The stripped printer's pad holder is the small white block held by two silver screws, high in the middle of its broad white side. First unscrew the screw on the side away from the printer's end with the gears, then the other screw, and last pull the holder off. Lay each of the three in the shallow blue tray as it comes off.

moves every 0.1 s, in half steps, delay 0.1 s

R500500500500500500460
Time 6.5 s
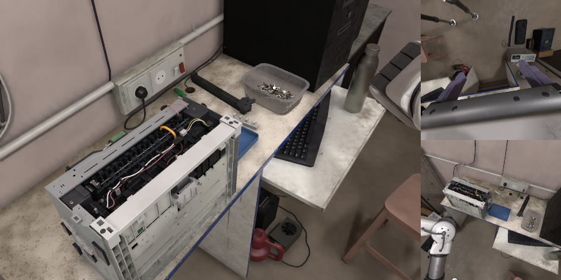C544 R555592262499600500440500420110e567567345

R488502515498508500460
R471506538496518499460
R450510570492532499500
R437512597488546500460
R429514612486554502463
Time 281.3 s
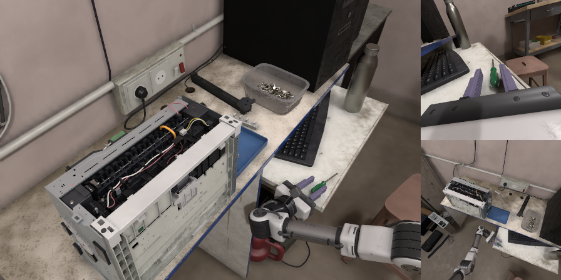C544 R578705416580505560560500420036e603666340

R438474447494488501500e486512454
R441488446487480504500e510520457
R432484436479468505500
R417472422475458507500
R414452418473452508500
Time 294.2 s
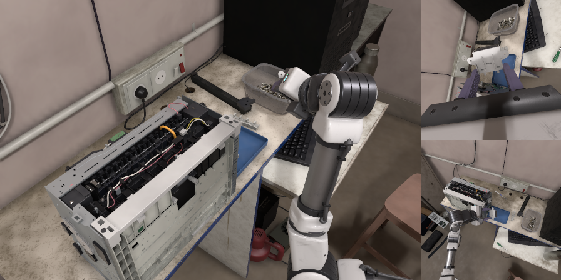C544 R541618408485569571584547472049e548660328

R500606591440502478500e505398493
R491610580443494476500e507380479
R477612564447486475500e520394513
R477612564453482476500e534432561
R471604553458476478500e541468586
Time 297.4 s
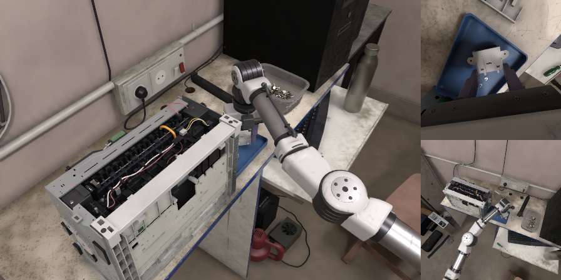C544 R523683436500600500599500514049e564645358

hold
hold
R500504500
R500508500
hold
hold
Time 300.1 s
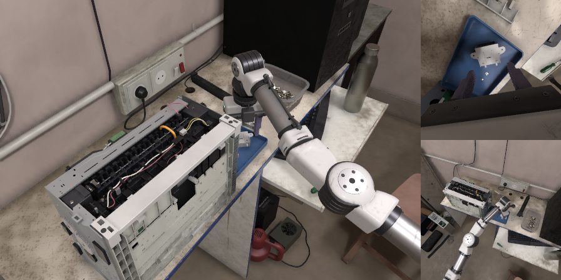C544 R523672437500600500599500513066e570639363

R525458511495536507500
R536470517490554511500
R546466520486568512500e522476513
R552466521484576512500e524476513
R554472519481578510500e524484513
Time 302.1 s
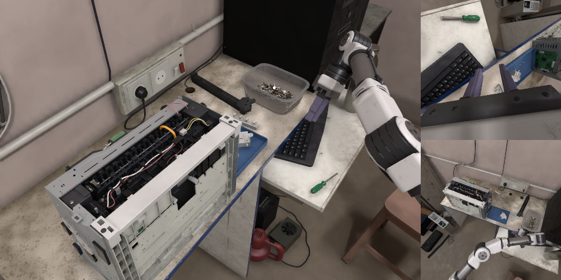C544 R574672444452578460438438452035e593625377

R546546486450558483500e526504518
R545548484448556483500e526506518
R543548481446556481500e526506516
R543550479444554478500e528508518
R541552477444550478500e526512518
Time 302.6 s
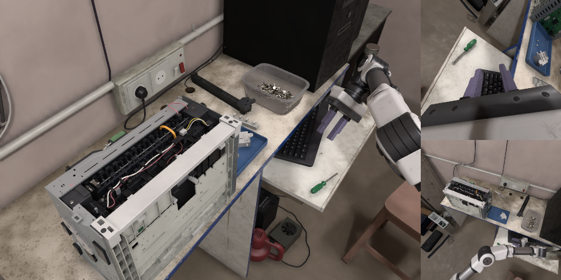C544 R585685439442565451420443520035e600626381

R540554473442548480500e528512516
R538554471440548478500e528512516
R536552469440546478500e526514516
R534550468440544478500e524516515
R528542471452534484500e522514513
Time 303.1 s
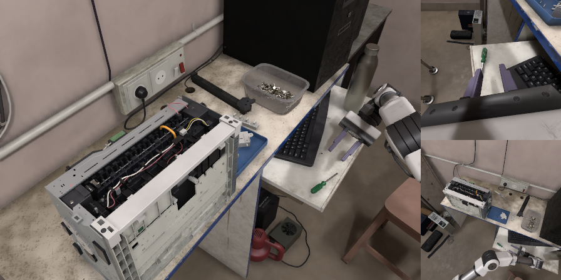C544 R595698431431549447433484573035e607630385

R519530478465522487500e517508508
R510514489483510494500e508504503
R503504496494504497500
R500500500
hold
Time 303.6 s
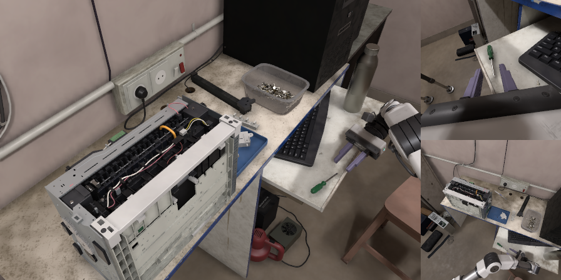C544 R597702428428544447441501581035e609631386

hold
hold
R489512494500498500487
R477524489500496500500
R474528486500496500500
R481524487
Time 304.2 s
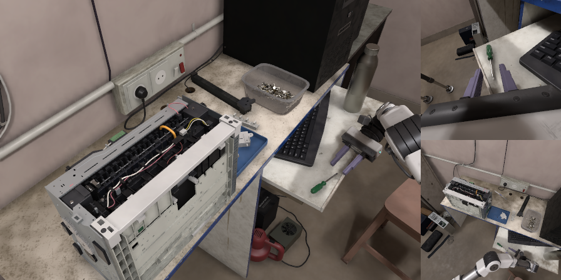C544 R594706426429544445439500579024e607633386

R491522493
R496518497
R500510500
hold
R500500500
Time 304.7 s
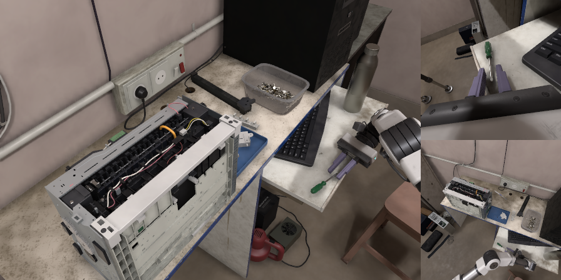C544 R593710425429544445439500579022e606635386

hold
hold
R500502500
R500506500
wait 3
R500504500
R500506500
hold
hold
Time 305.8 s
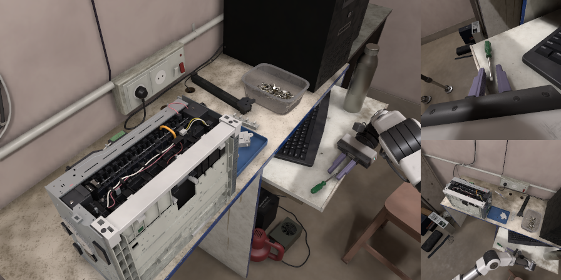C544 R593710425429544445439501579022e606636387

R500504500500500500478
R500500500
hold
hold
hold
hold
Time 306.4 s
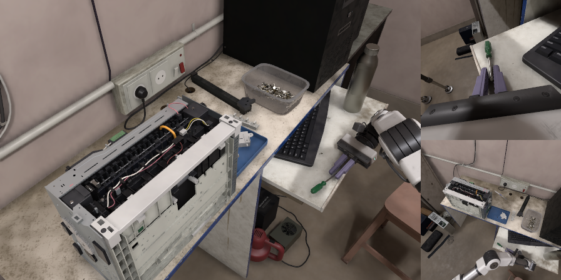C544 R593710425429544445439501579005e606636387

hold
R500480500e504482497
R500460500e505470493
R500450500e502466488
R500456500e501472490
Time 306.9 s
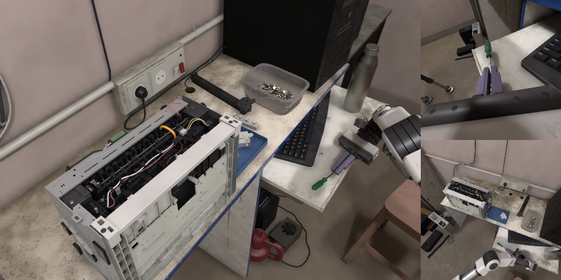C544 R593704425429544445439500579004e606631385

R500472500e499484494
R500488500e500494498
hold
hold
R484480516506502499500e485496492
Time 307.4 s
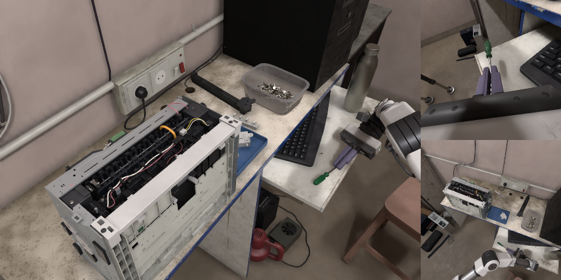C544 R593700425429544445439500579004e606628384

R463458533510506497500e478488487
R439434548514510498500e470482480
R422422558518514498500e469476476
R409416561520518499500e462476471
R406414558518522498500e462478469
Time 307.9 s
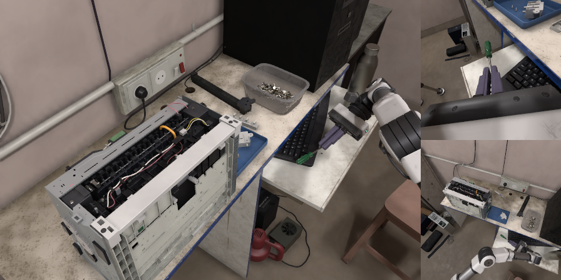C544 R577684438426552459447491584004e598624379

R400420555516526500500e458484468
R394424553514528502500e456490468
R387428550512532504500e454494468
R383434549509536505500e452500465
R379442548505542507500e444510462
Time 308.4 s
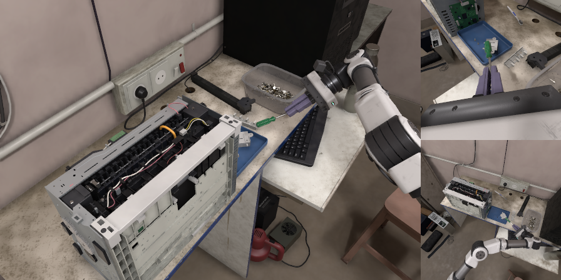C544 R549664452418555485470481594004e587622371

R375450548503546510500e435526461
R370466549498554512500e425542454
R368480549494560515500e428544452
R375500548488566517500e435538445
R385520545485572518500e439532443
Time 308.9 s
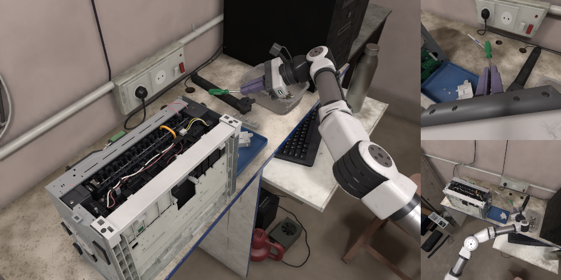C544 R517656465416548524519485597004e570631360

R406546538485576518500e436538433
R428566529486576516500e440544434
R457566521490562511500e457536446
R474556515493544507500
R468558532497524504500
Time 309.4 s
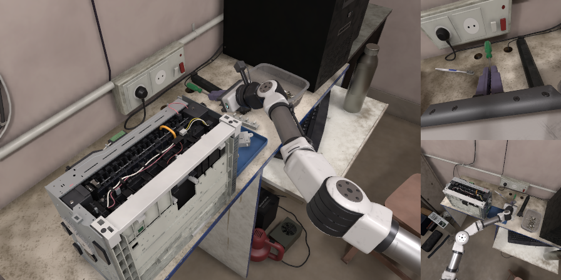C544 R500670472436544562570500572004e558640347

R449570552
R450568556
R460554543
R472534527500498500500
R484528516
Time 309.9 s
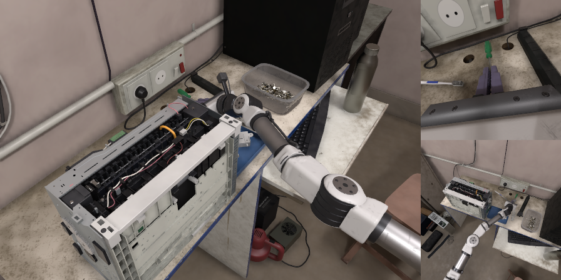C544 R489684483438544565572500569004e569656366

R493516509
hold
hold
hold
R502506500
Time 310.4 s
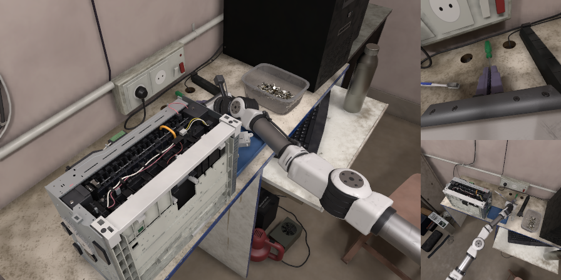C544 R488686485438544565572500569004e574658371

R502512500
R500510500
hold
R500500500
hold
hold
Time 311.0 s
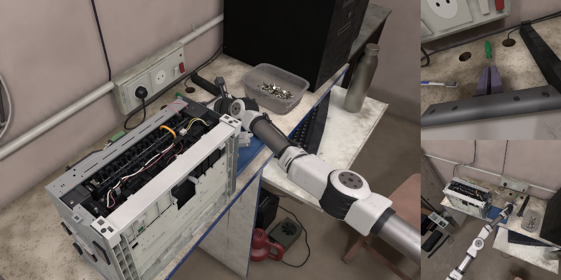C544 R488687485438544565572500569004e573659370

R500502500
R500504500
R500504500
hold
hold
R500504500
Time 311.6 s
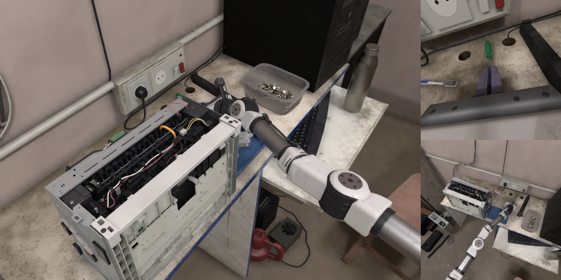C544 R488688485438544565572500569004e573659370

R500506500
hold
hold
R500502500
R500500500500500500526
hold
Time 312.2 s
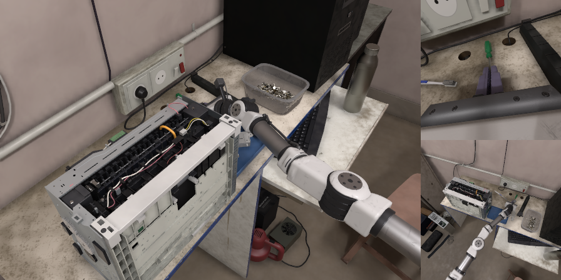C544 R488688485437544565572500569004e573659370

hold
hold
hold
hold
hold
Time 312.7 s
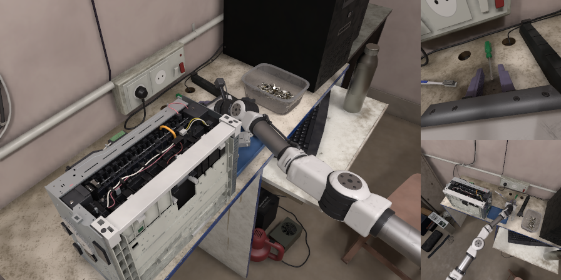C544 R488688485437544565572500569030e573659370

hold
R500498500
R505484495
R511466489500500500510
R521440479
R534422470500502500530e451424427
R542408457e454414419
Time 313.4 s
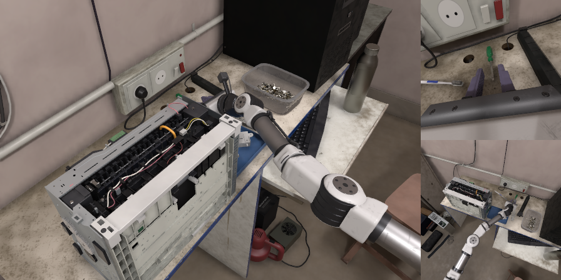C544 R492678480437543565572500569036e564649358

R549406452500500500540
R548412454500500498530
R544424457
R537442467
R530458474
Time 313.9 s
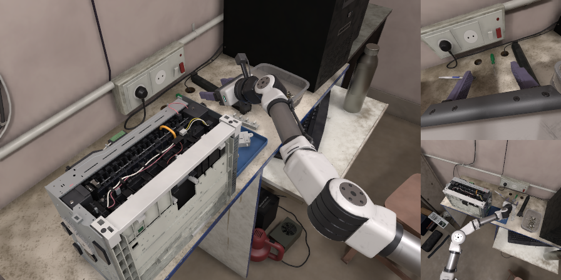C544 R503657468437544565572500570080e557632341

R516478486
hold
hold
hold
hold
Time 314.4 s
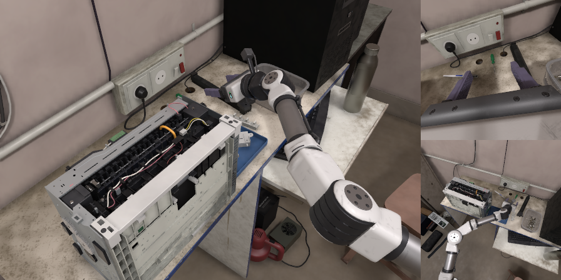C544 R505654466438544565572500570080e557630339

hold
hold
hold
hold
hold
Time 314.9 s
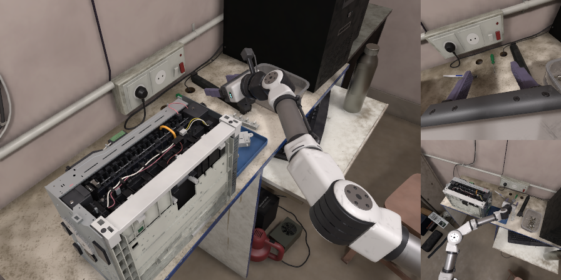C544 R505654466438544565572500569080e557630339

done
